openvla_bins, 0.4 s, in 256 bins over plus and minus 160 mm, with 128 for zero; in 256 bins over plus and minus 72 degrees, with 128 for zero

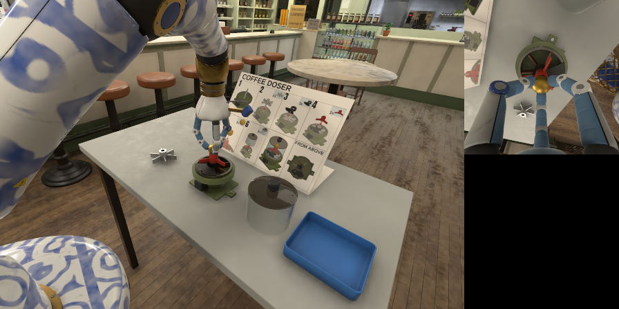R -52 -23 639, -3 85 53, -72 35 -60, 23, tips 0 -20 146, 17 10 146, -17 9 146. Base. Camera 1280, 4 -85 -53

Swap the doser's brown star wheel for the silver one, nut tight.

128 128 128 129 117 121 15 128 125 130 132 131 131 124 130 131 128 128 128
